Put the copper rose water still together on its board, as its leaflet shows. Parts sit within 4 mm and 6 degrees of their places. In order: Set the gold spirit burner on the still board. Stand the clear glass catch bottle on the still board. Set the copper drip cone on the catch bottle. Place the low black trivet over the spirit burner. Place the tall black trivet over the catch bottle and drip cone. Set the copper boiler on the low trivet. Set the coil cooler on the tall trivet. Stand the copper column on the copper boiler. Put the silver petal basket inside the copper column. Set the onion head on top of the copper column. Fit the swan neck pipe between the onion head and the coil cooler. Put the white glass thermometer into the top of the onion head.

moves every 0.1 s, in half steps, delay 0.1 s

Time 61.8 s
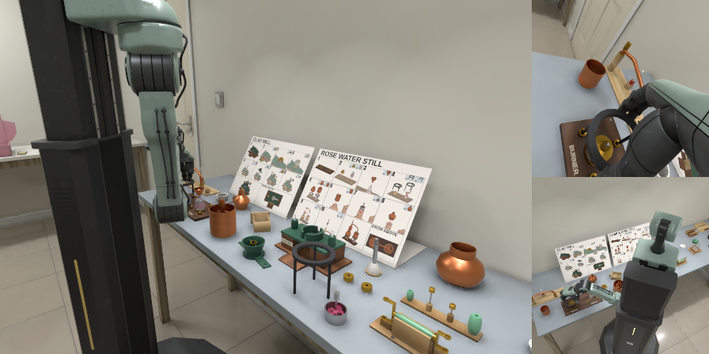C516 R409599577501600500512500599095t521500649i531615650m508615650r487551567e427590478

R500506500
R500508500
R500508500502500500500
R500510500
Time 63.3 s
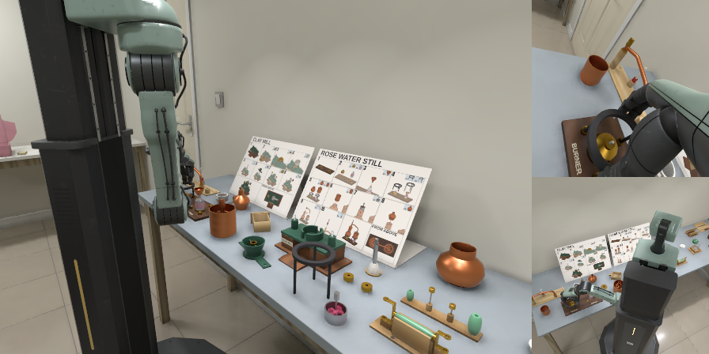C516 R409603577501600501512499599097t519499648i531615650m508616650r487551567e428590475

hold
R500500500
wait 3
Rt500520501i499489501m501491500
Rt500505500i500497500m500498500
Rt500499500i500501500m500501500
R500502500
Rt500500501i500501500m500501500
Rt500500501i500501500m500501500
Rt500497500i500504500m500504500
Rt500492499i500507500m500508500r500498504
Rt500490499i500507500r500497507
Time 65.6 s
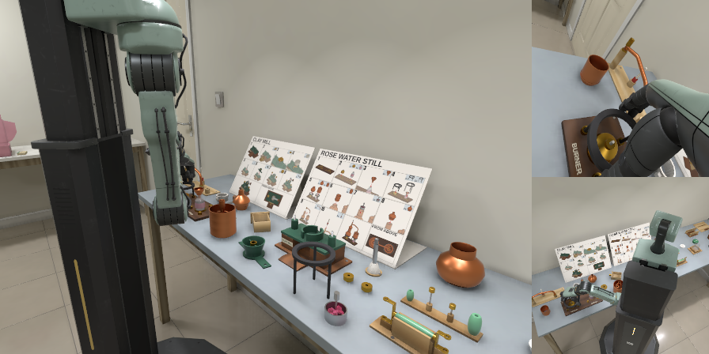C516 R409603577501600501512499599115t519488648i531624650m508624650r487548579e428590475

R502474500
R510456498
R522442497498502500500
R548444495498504500500t500499500i500501500m500501500
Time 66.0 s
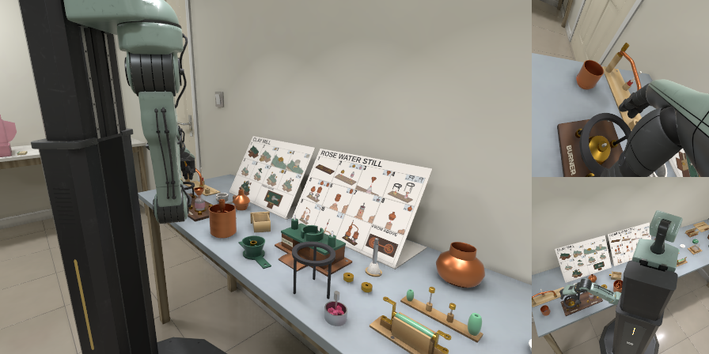C516 R411594577501600501512499599115t519488648i531624650m508624650r487548579e427589480

R575456488500508500500
R594470480500512500500
R600484472500514498500
R603494465498516499500
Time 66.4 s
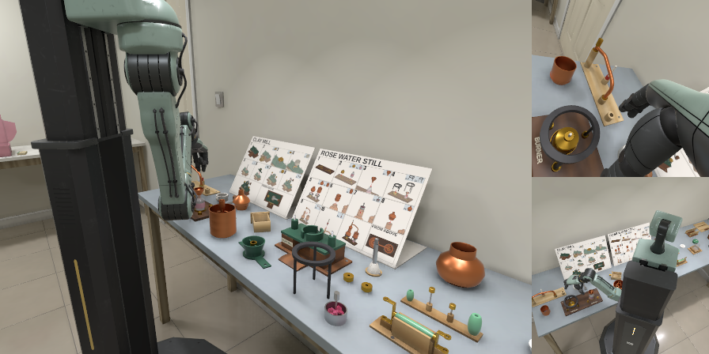C516 R427587574500600501519499598115t519487647i531624650m508625650r487548579e430589481

R602500461498518499500
R600502455500518498500
R597504448500518498500
R593504443500518500500
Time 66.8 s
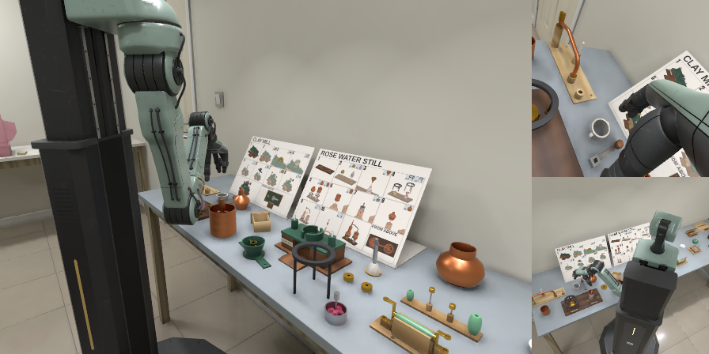C516 R452587563500600501533499594115t519487647i531623650m508625650r487548579e437591473

R590504437500518498500
R587504434498518499500
R584504430498518499500
R581504427500516498500
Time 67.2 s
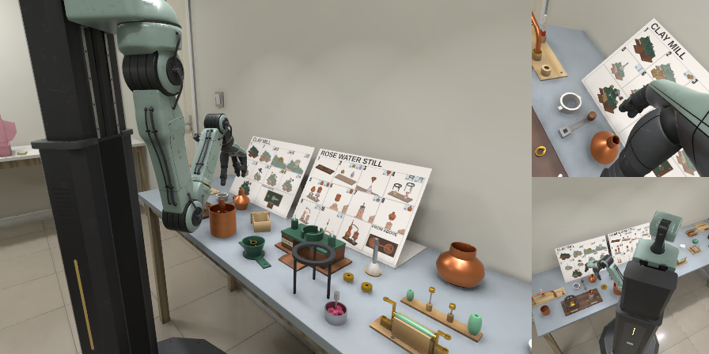C516 R472588549500600501545500589115t519487647i531623650m508625650r487548579e439592464

R581504425500516498500
R579506426498514499500
R575506428498510499500
R572504433
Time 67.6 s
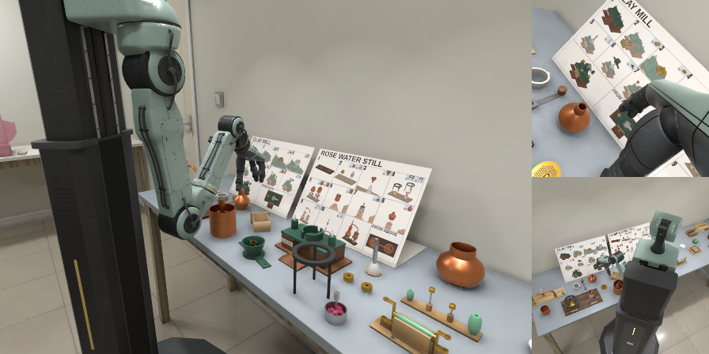C516 R489589533500600501554499584115t519487647i531623650m508625650r487548579e439593458

R568504439
R550504453
R532502470
R515500484
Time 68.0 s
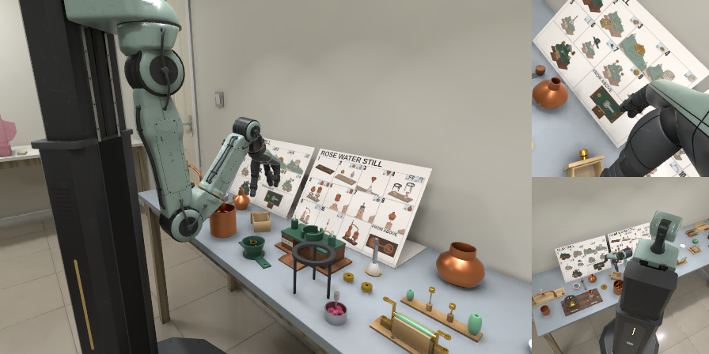C516 R500589523500600501554499584115t519487647i531623650m508625650r487548579e440593457

hold
R500500500
hold
hold
R500492500e500492500
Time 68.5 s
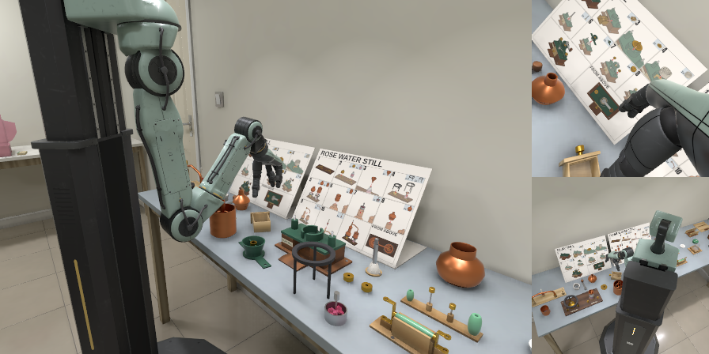C516 R501589521501600500554500584115t519487647i531623650m508625650r487548579e440593457

R500478500e500478500
R500464500e500464500
R500454500e505458503
R500448500e508458506
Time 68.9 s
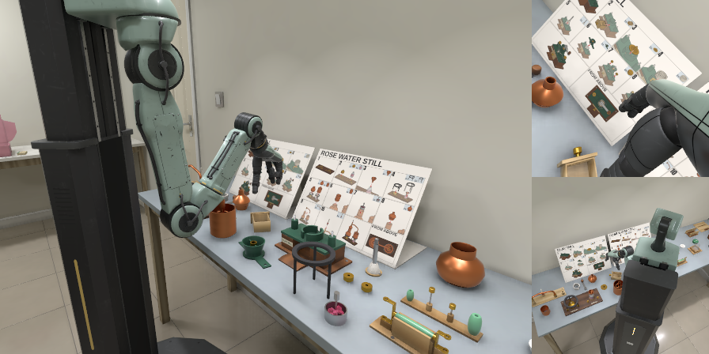C516 R501583521501600500554500584115t519487647i531623650m508625650r487548579e441586457

R500454500e505460503
R500458500e502460501
R500462500e498460499
R500462500e498458499
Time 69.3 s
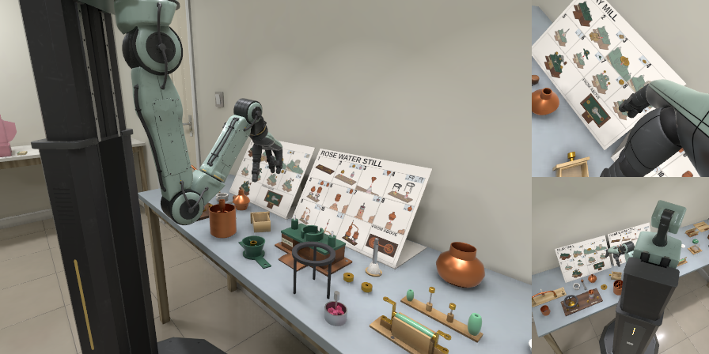C516 R501573522501600500554499584115t519487647i531623650m508625650r487548579e442577458

R500460500e500458500
R500464500e495460497
R500476500e490464492
hold
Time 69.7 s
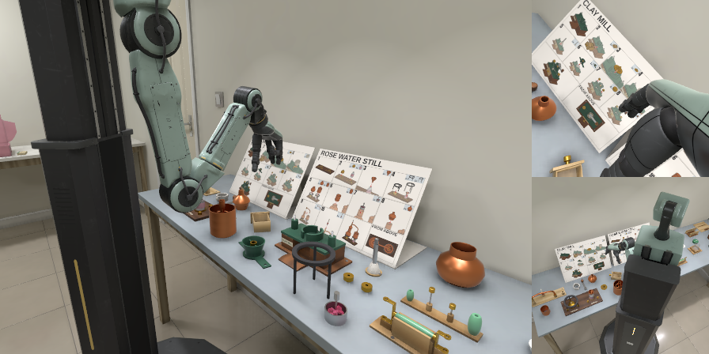C516 R501566522501600500554500584115t519487647i531623650m508625650r487548579e441570457

hold
hold
hold
hold
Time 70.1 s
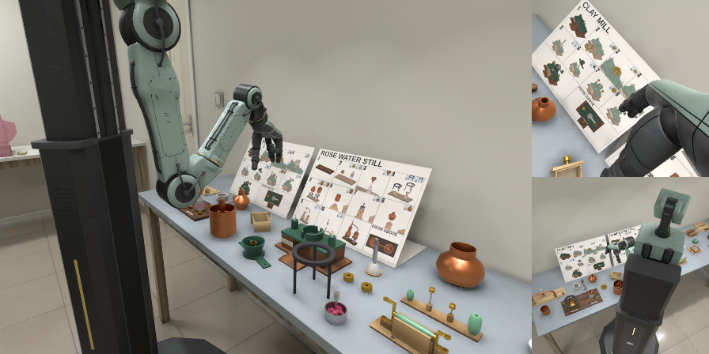C516 R501565522501600500554500584115t519487647i531623650m508625650r487548579e440568457

R503500487
R508504471
R514508447500502500500
R520512427
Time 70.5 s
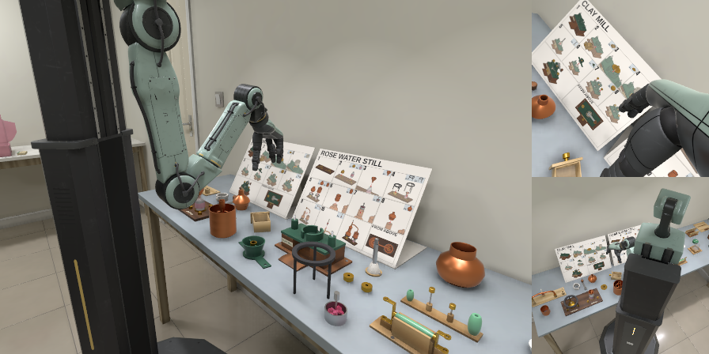C516 R502565517501600500554499584115t519487647i531623650m508625650r487548579e438568454

R523514414500504500500
R523514408498508500500
R525514406498512500500
R525516406498514500500
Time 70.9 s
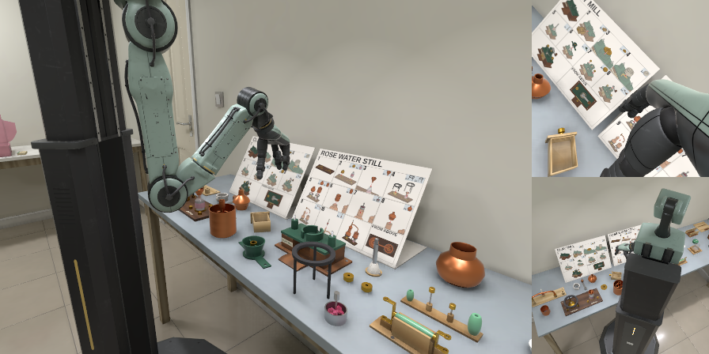C516 R507568501500600501557499582115t519487647i531623650m508625650r487548579e433568451

R527516405498516500500
R528514403498516500500
R528514401496516501500
R527514399496516499500
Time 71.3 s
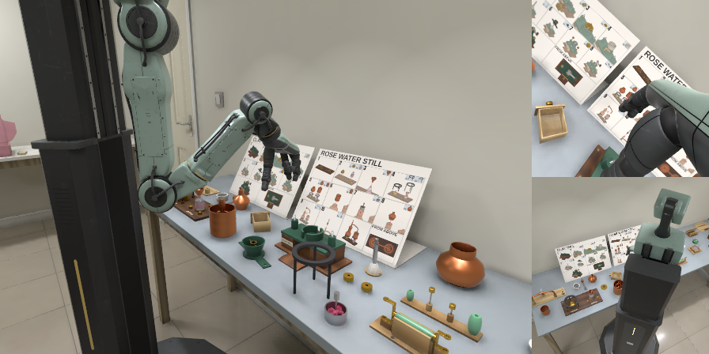C516 R513571477500600502567499574115t519487647i531623650m508625650r487548579e430568452

R527514399496516499500
R528514401498516500500
R528514401498518500500
R530514400496518501500
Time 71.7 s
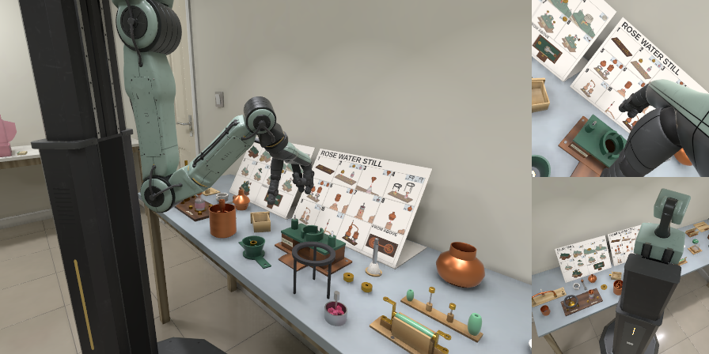C516 R519575455501600502576498565115t519487647i531623650m508625650r487548579e434568451

R528514401496516501500
R528514401496516501500
R528520403496514501500
R527526407498512500500
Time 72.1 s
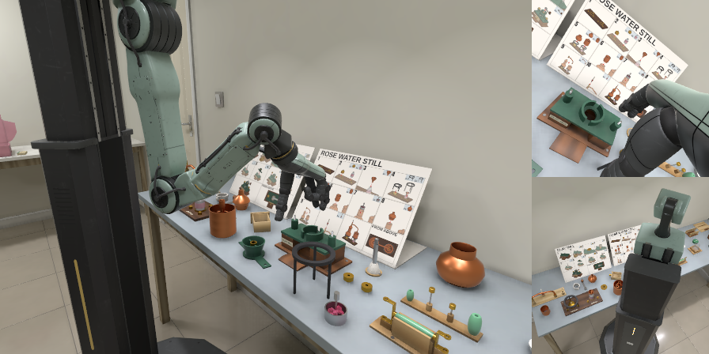C516 R525578433500600501583499556115t519487647i531623650m508625650r487548579e442568446

R521538425498508500500
R515550449
R508548473
R504536491
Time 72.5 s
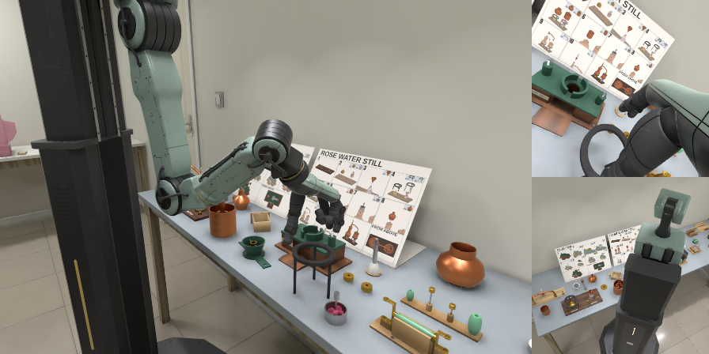C516 R529587418500600501585500552115t519487647i531623650m508625650r487548579e444568444

R501520498
hold
R500502500
hold
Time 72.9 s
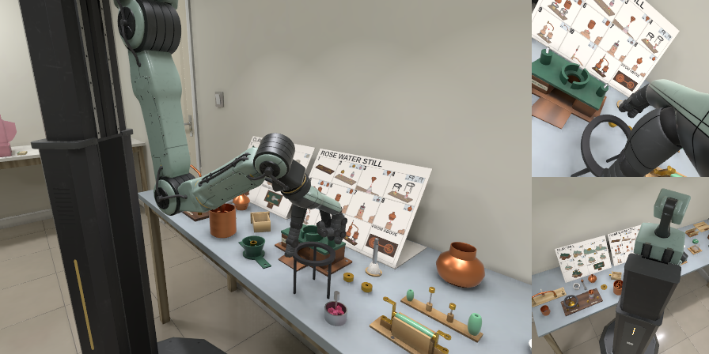C516 R530591418500600500586500552115t519487647i531623650m508625650r487548579e443568444

hold
R500508502
R502520501
R502524500
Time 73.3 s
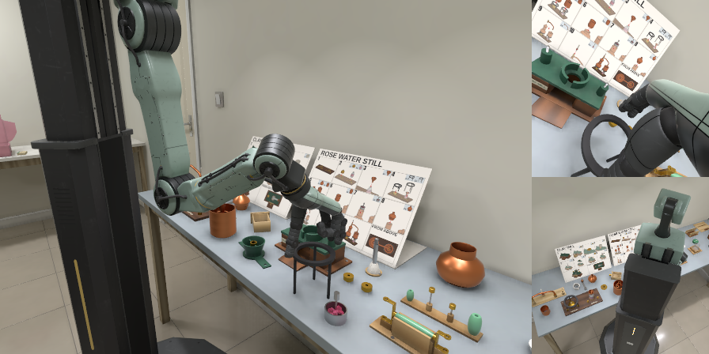C516 R529592418500600500586500552115t519487647i531623650m508625650r487548579e443568445

R500522500
R500514500
hold
hold
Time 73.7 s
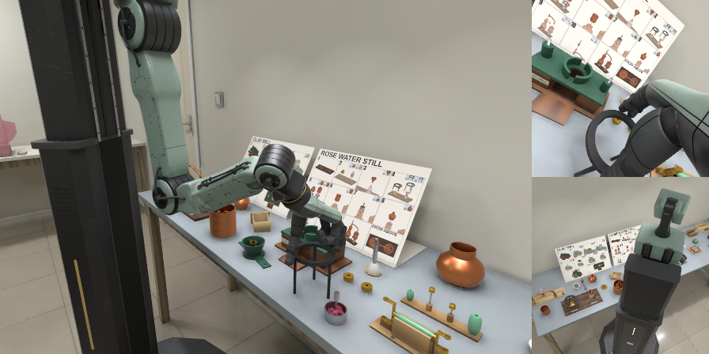C516 R530596418500600500586500552115t519487647i531623650m508625650r487548579e442568446

Rt500503501i500499500m500499500
Rt500506501i500496500m500495500
Rt500509501i500493500m500492500
Rt500510500i500497499m500490500
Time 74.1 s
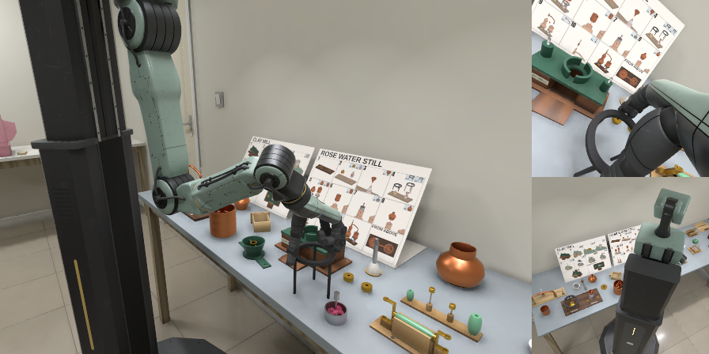C516 R530596418500600500586500552107t519493649i530617652m508621650r487548579e442568446

Rt500510500i500506498m500489500
Rt500502500i500504499m500499500
Rt500511502i500497501m500495500r500500498
Rt500522502i500488502m500490500r500500496
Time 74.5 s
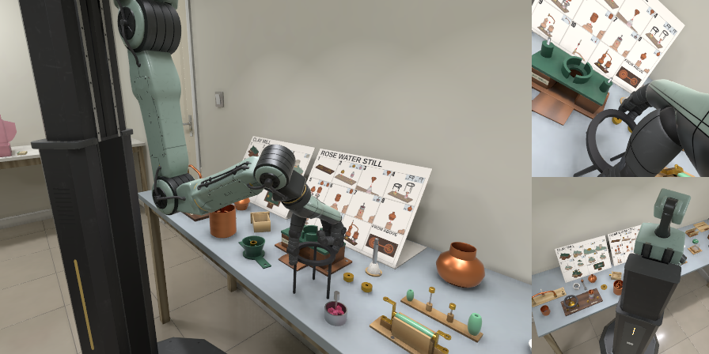C516 R530596418500600500586500552101t519498649i530619650m508616650r487548579e442568446

Rt501528502i500487503m500487500
R500492502m500486500r500500496
R500484502t501527500i499486501m500483499r500500497
R500476500r500500497
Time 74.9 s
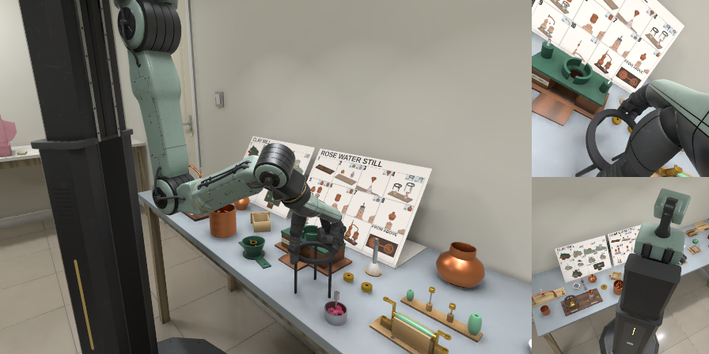C516 R530595418500600500586500552096t520501650i531617651m508616650r487548575e442568446

R500470500r500501497
R500478500
Ri499488502r500501497
hold
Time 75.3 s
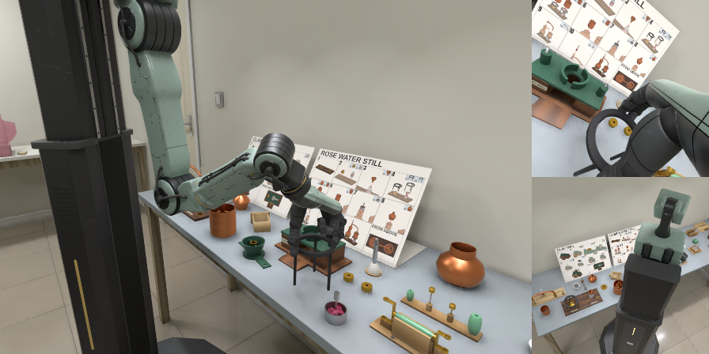C516 R530591418500600500586500552096t520500649i531615650m508615650r487549571e443568444

Rr500501497
hold
B497500500
Rr500502499 B490500500
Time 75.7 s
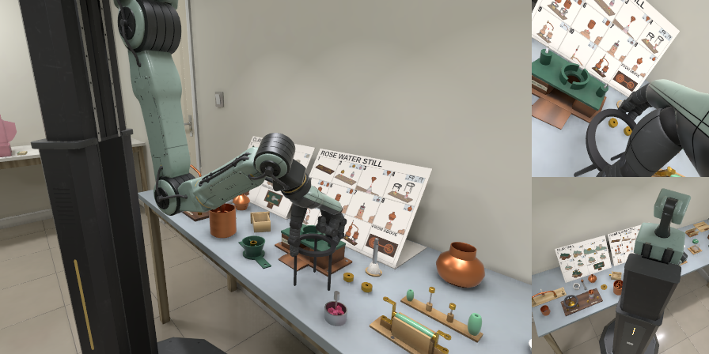C516 R530591418500600500586500552096t520500649i531616651m508615650r487550568e443568444

B481500500
B473500500
B465500500
B458500500
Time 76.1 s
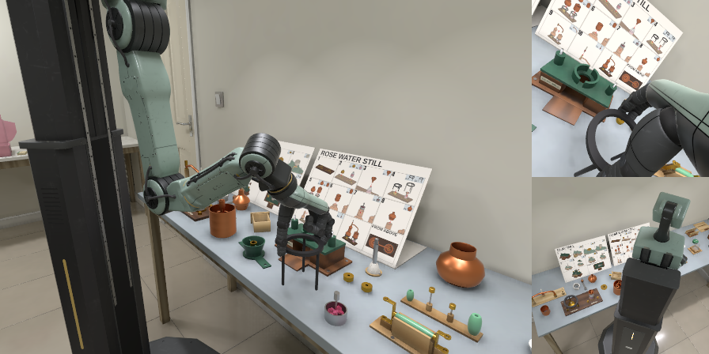C516 R520591419500600500585500552096t520500649i531616651m508615650r487552567e436568445

B453500500
B448500500
B444500500
B441500500
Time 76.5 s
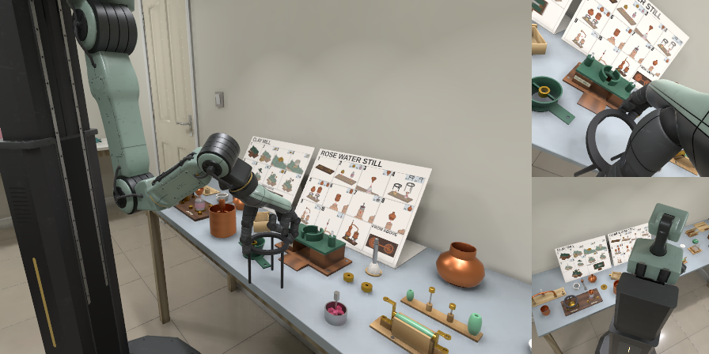C516 R496591421500600500585500552096t520500649i531616651m508615650r487552567e409568448

B439500500
B439500500
B440500500
B442500501
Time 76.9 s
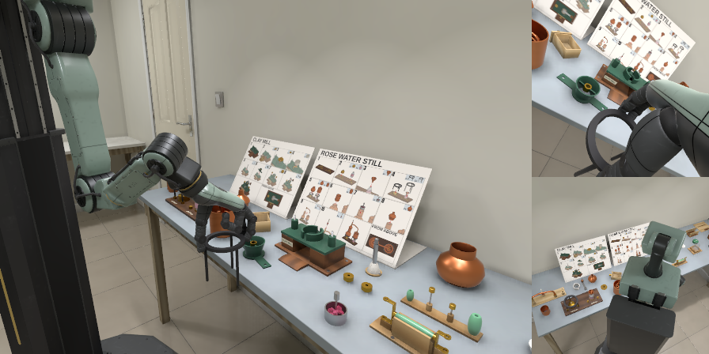C516 R472591423500600500585500552096t520500649i531616651m508615650r487552567e389568449

B445500501
B450500500
B455500500
B462500500
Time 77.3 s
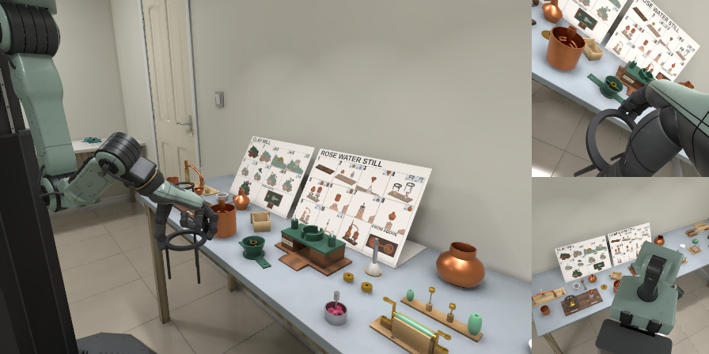C516 R446591426500600500585500552096t520500649i531616651m508615650r487552567e360568452

R502500500 B469500500
B476500500
B484500500
Rt499527500m501484500
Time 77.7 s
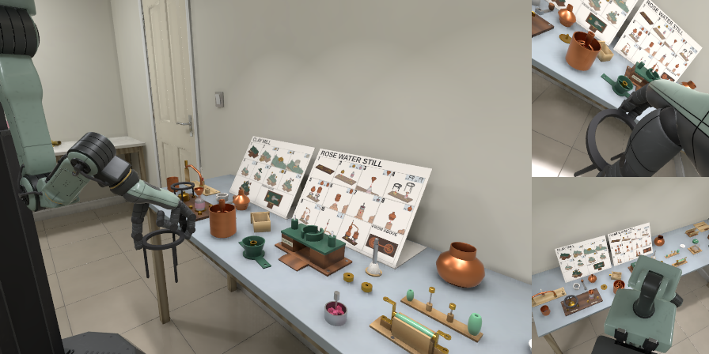C516 R435591427500600500585500552096t520500649i531616651m508615650r487552567e349568453

hold
hold
hold
hold
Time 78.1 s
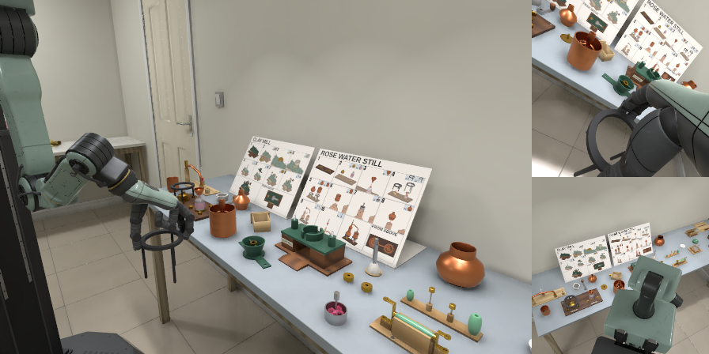C516 R435591427500600500585500552096t519500649i531616651m508615650r487552567e349568453

R497496515
R500498533
R501496557500502500500t502527500i498488501
R499494581500506500500
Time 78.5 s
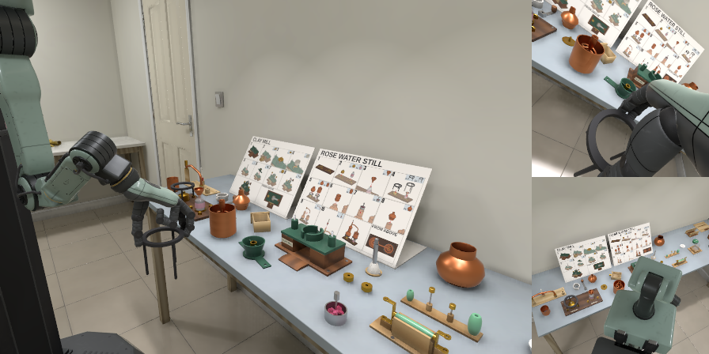C516 R435590434500600500586500551096t519500649i531616651m508615650r487552567e346568456

R496494597500512500500
R498494603501514498500
R499492599501516498500
R497494593502518500500
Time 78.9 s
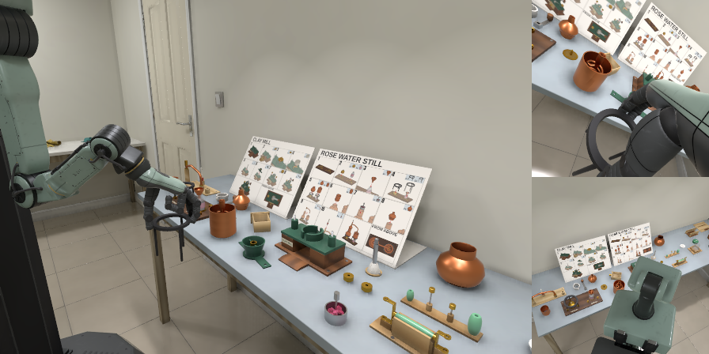C516 R435589453500600500590501544096t519500649i530615650m508615650r487552567e338568461

R498494589502516500500
R498494585501516498500
R497494583501516498500
R499496582502514500500
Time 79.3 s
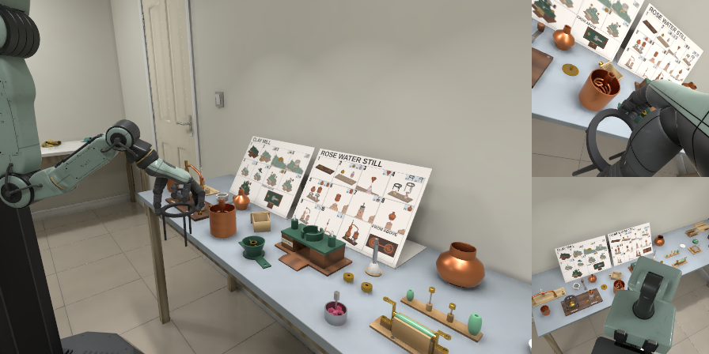C516 R434588475500600499595500530096t519500649i530615650m508615650r487552567e329568460

R500496580502514500500
R500496580502516500500
R499496581502516500500
R497496583502514500500
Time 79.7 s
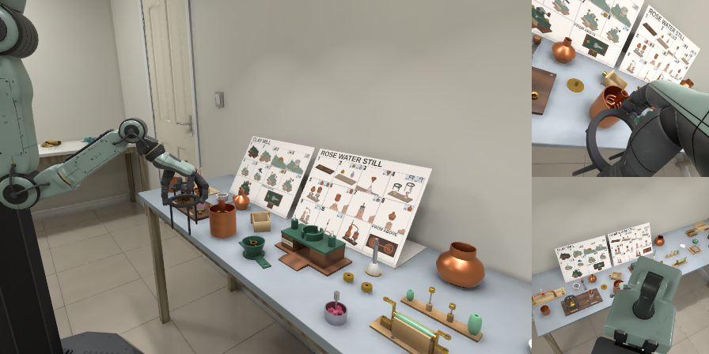C516 R434587493500600499598500518096t519500649i530615650m508615650r487552567e332568458

R498496587502514500500
R499498591500516500500
R500498595500518500500
R500498603502518500500
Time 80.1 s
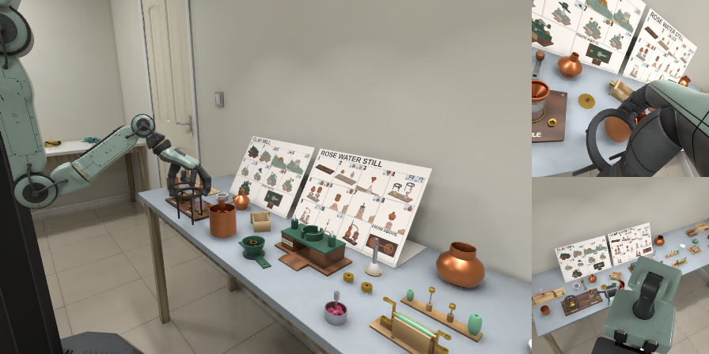C516 R433587510500600499600500507096t519500649i530615650m508615650r487552567e339568460

R499498607502518500500
R497498608500516500500
R497498601500512500500
R498500587502508500500
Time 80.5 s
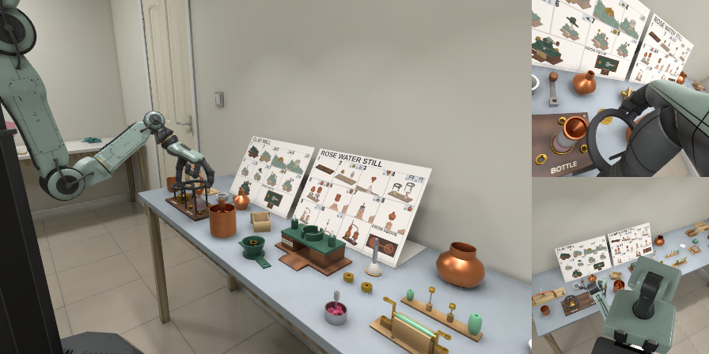C516 R433587536501600499600499492096t520500649i530615650m508615650r487552567e352566475

R499504564
R499508539
R501506520
hold
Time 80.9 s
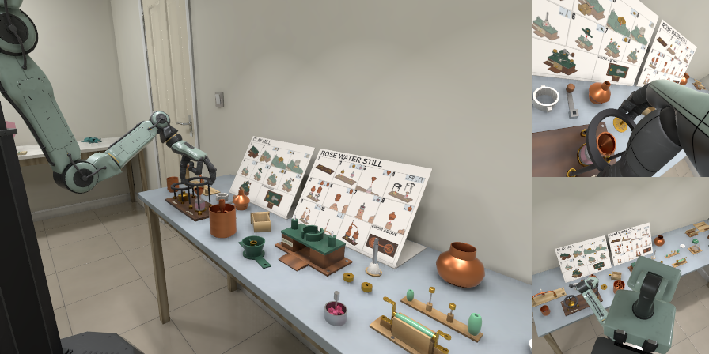C516 R433589547501600499600499491096t520500649i530615650m508615650r487552567e355565482

R500500500
hold
hold
R500500500498502500500
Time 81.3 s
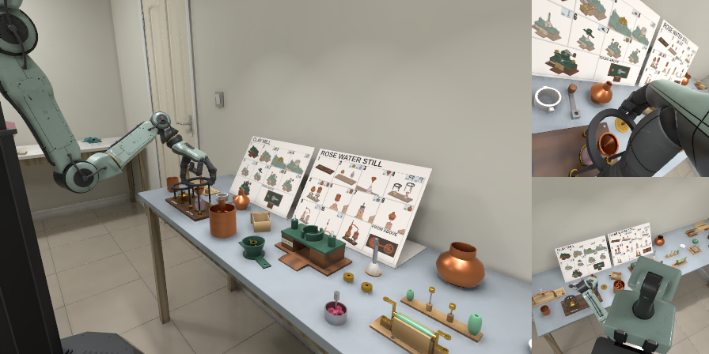C516 R433589547501600500600499491096t520500649i530615650m508615650r487552567e355565481

R502502500496502501500
R502504500496502501500
R502504500
R500504500
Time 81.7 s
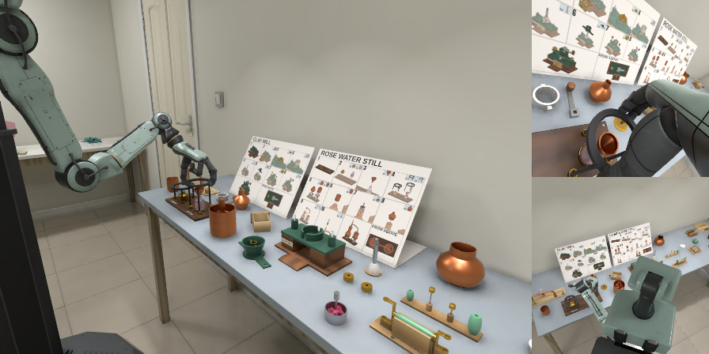C516 R433590547500600497599500490096t520500649i530615650m508615650r487552567e355565483

R500506500
R498508500
R500510500
R500510500
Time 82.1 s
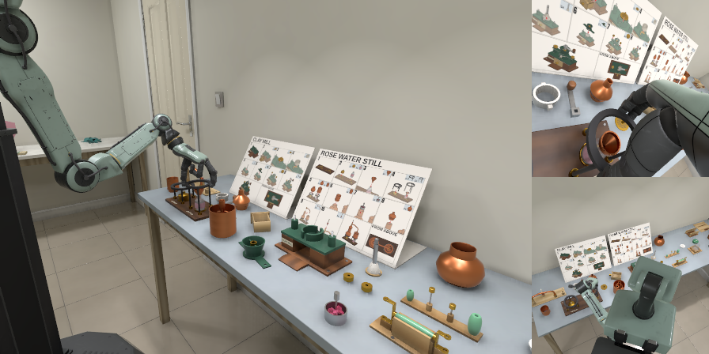C516 R433592547500600497599499490096t520500649i530615650m508615650r487552567e355565482

R500510500
R500506500
hold
hold
